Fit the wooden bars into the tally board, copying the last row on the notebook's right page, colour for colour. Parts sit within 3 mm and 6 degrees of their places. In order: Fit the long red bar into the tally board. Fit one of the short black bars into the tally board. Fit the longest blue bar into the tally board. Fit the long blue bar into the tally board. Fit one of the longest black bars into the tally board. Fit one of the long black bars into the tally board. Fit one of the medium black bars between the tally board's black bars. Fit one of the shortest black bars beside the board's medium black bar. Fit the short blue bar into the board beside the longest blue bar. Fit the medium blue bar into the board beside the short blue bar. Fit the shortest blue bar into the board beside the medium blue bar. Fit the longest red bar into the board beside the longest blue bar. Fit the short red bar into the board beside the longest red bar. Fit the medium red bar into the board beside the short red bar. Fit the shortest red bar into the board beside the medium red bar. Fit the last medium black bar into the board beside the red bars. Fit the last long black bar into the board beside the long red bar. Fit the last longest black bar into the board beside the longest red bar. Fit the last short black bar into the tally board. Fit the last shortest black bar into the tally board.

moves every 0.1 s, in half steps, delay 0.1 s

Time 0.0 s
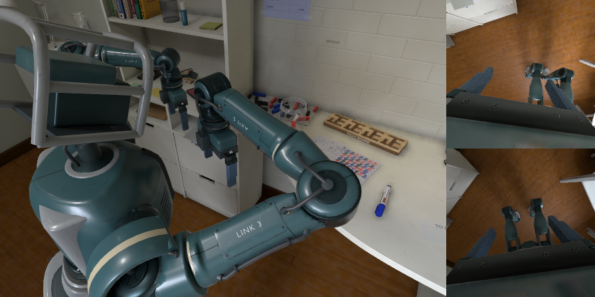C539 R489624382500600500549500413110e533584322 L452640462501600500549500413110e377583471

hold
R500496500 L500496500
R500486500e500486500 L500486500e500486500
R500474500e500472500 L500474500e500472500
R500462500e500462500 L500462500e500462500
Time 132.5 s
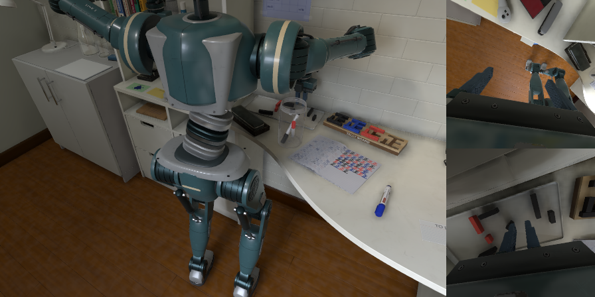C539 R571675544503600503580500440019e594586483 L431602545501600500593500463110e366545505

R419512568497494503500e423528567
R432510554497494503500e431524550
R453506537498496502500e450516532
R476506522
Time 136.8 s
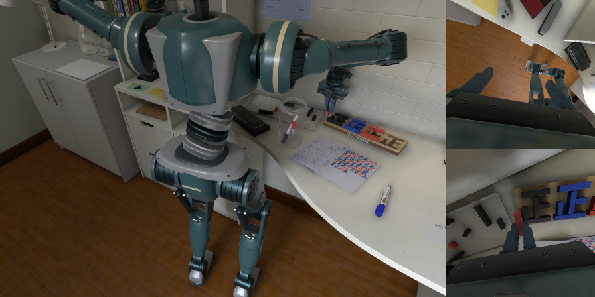C539 R605672515500600500575500434010e612581447 L431602545501600500593500463110e366546505

R583504434500506498500
R581506434500506500500
R581508432498506500500e505496450
R579508435e502498456
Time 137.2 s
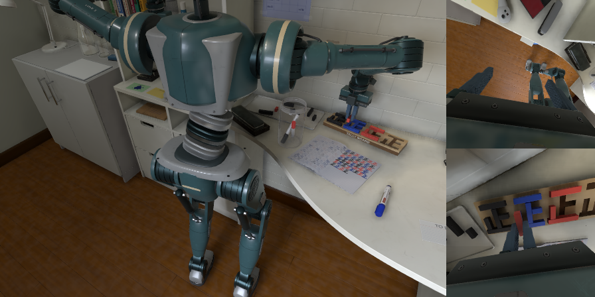C539 R623673500500600500573500431010e614581435 L431602545501600500593499463110e366546505

R575506440500504498500e502500463
R555504455500504498500e501500477
R535504474500504500500e500500490
R516506488
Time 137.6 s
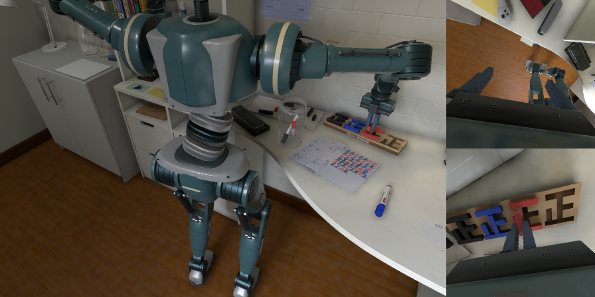C539 R637675489500600500571500429010e614581429 L431602545501600500593500463110e366546505

R505506497
hold
hold
hold
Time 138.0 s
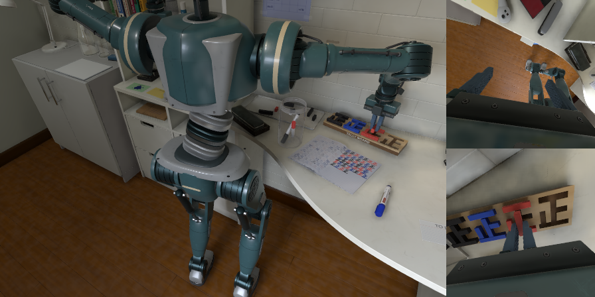C539 R638676488500600500570500429010e614581429 L431602545501600500593500463110e366546505

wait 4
R498504498
R498506498
R500510498
R500512500
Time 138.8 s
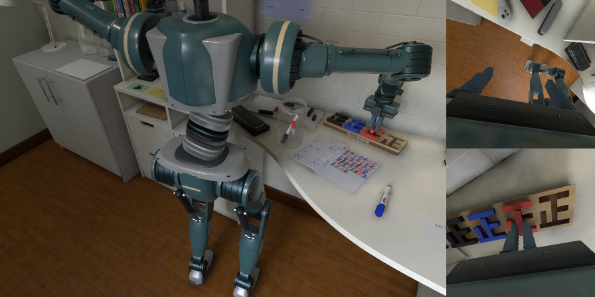C539 R638677488500600500570500429010e614581429 L431602545501600500593500463110e366546505

R500514500
R500516500
R500514500
R500512500
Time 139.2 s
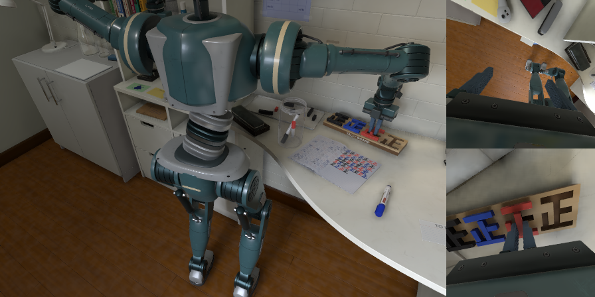C539 R638680488500600500570500429010e614583431 L431602545501600500593500463110e366546505

R500510500
R500510500
hold
hold
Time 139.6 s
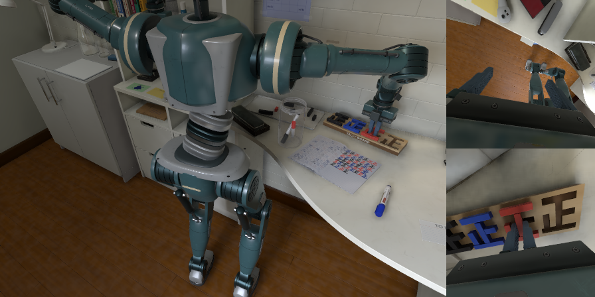C539 R638682488500600500570500429010e614583432 L431602545501600500593500463110e366546505

hold
R500500500500498500510
R500500500500498500504
R500496500500500500500
R498490502
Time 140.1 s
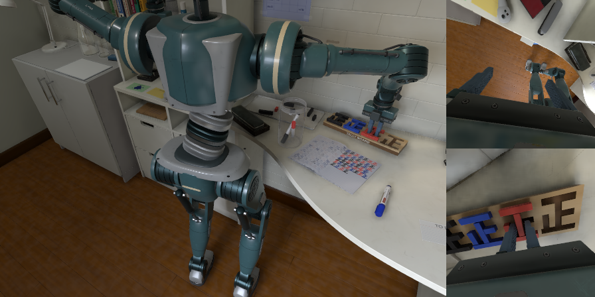C539 R638682488500600500571500429015e614583431 L431602545501600500593500463110e366546505

R500482500
R500476500
R493478504
R479484515500498500500
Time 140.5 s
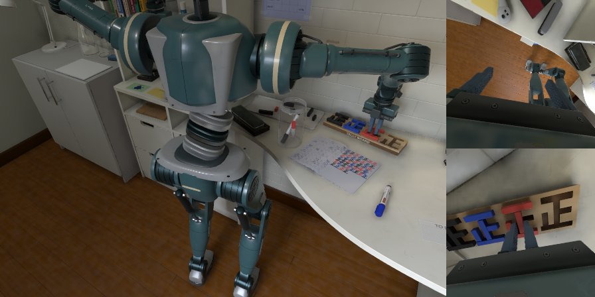C539 R638678488500600500571500429014e614582429 L431602545501600500593500463110e366546505

R456488531500496500505
R435490546500494500500
R420490555500492500500e499494533
R414492556500492500500e498494546
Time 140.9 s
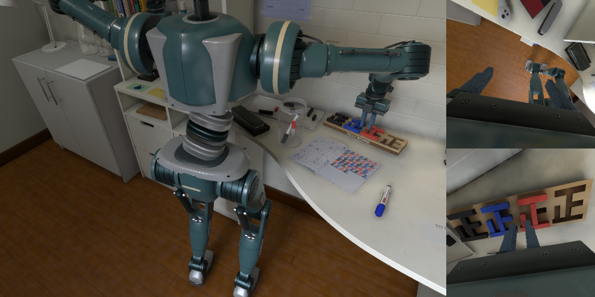C539 R627675496500600500573500432019e614581434 L431602545501600500593500463110e366546505

R414496556500494502500e496498546
R414500556500494502500e494502553
R414500556500492500500e491504558
R416500556500492500500e487506560
